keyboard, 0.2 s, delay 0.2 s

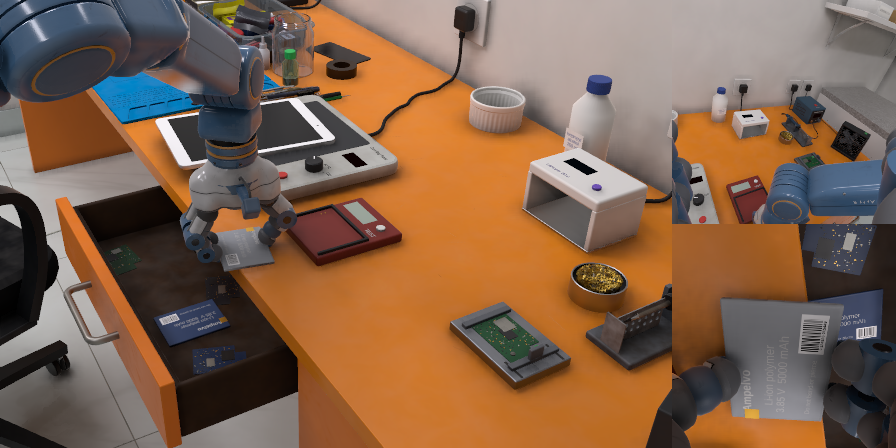R -111 555 840, 2 100 1, -96 2 -29, 48, tips 0 -36 109, 15 35 111, -15 35 111. L -241 147 909, 99 8 -8, -5 -32 -95, 115, tips 0 72 116, 15 -71 117, -15 -71 117. Camera 1321, 1 53 85, 100 -2 0

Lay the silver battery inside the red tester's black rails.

R> r2 s1 x15
